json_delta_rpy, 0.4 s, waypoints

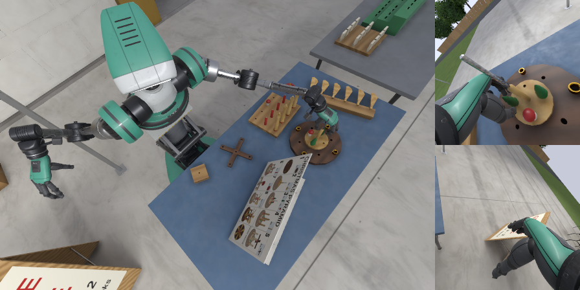R 111 -508 1075, 0 0 -100, 67 -74 0, 96, tips 15 -12 123, 21 106 124, 4 106 125, -13 107 122, -28 104 102. L 695 466 845, 3 0 -100, -97 -24 -3, 35, tips 15 -22 124, 24 -72 125, 6 -72 125, -10 -41 64, -22 -40 58. Base. Camera 769 -191 1744, -41 25 -88, 71 69 -13

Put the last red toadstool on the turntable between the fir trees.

{"right": {"position": {"x": -0.3, "y": 0.0, "z": 0.0}, "thumb": {"thumb_x": 0.0, "thumb_y": 0.1, "thumb_z": 0.0}, "index": {"index_x": 0.0, "index_y": -0.1, "index_z": 0.0}, "ring": {"ring_x": 0.0, "ring_y": -0.1, "ring_z": 0.0}}, "left": {"position": {"x": -33.2, "y": 2.8, "z": 70.6}, "rotation": {"roll": 0.0, "pitch": 0.0, "yaw": -6.2}, "grip": 0.39, "thumb": {"thumb_x": 0.1, "thumb_y": 1.3, "thumb_z": -0.1}, "index": {"index_x": 0.0, "index_y": -1.0, "index_z": -0.1}, "middle": {"middle_x": 0.0, "middle_y": -1.2, "middle_z": 0.0}, "ring": {"ring_x": 0.0, "ring_y": 1.1, "ring_z": 1.6}, "little": {"little_x": 0.4, "little_y": 0.3, "little_z": 0.9}}}
